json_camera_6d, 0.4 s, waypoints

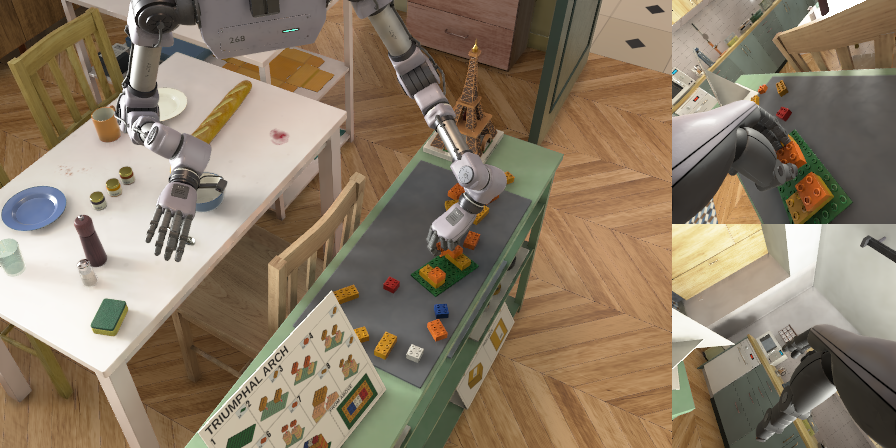R -335 53 1568, -27 96 8, 18 13 -97, 96, tips 15 -12 123, 26 105 124, 5 106 125, -16 106 122, -40 102 103. L 280 57 1979, 2 69 72, 87 -38 33, 25, tips 14 -27 124, 22 -67 125, 5 -67 125, -12 -40 58, -27 -38 54. Base. Camera 2356, -3 -69 -72
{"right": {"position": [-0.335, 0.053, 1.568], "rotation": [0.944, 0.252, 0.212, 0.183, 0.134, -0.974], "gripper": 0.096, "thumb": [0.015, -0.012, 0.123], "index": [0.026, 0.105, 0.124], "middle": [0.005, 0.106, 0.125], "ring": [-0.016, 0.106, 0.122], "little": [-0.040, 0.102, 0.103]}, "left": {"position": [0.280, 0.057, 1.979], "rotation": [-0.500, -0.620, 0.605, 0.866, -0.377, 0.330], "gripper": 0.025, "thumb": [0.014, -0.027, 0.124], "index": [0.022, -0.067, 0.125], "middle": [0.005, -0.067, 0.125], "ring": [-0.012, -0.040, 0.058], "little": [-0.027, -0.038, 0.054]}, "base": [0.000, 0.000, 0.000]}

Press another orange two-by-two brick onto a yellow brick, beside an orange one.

{"right": {"position": [-0.335, 0.053, 1.568], "rotation": [0.944, 0.252, 0.211, 0.181, 0.136, -0.974], "gripper": 0.096, "thumb": [0.015, -0.012, 0.123], "index": [0.026, 0.105, 0.124], "middle": [0.005, 0.106, 0.125], "ring": [-0.016, 0.106, 0.122], "little": [-0.040, 0.102, 0.103]}, "left": {"position": [0.331, 0.059, 1.974], "rotation": [-0.626, -0.551, 0.552, 0.779, -0.467, 0.418], "gripper": 0.010, "thumb": [0.020, -0.069, 0.103], "index": [0.020, -0.046, 0.117], "middle": [0.005, -0.045, 0.115], "ring": [-0.011, -0.041, 0.057], "little": [-0.027, -0.039, 0.051]}, "base": [0.000, 0.000, 0.000]}
